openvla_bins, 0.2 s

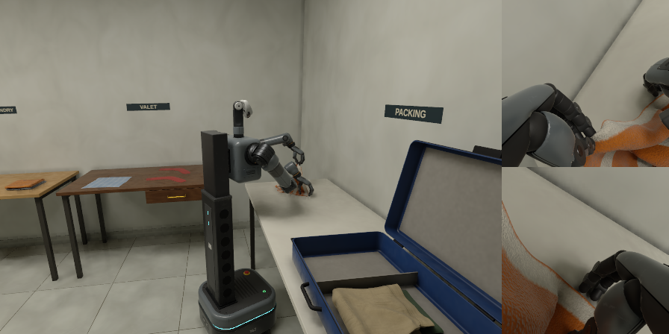R 396 191 2089, 0 97 25, 97 6 -24, 51, tips 17 13 124, 27 80 125, 6 81 125, -16 81 121. L 367 -30 2217, 0 96 26, -95 -8 30, 0, tips 18 -45 120, 25 -60 125, 6 -60 125, -13 -52 121. Base. Camera 723, -2 -97 -25

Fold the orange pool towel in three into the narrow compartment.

127 128 128 128 128 128 121 128 132 128 128 126 128 128 127 128 129 123 128 128 128 128 128 128 128 0 128 128 128 128 128 128 128 128 128 128 128 128 128 128 128
